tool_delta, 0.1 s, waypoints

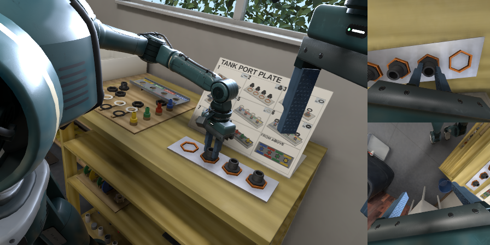R 148 116 193, 0 100 0, -21 0 98, 110. L 150 444 676, 0 100 0, -55 0 83, 30. Base. Camera 1341, 6 46 88, 99 -13 0

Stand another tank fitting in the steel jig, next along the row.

R500500501 L500500497501500499511 B500500500
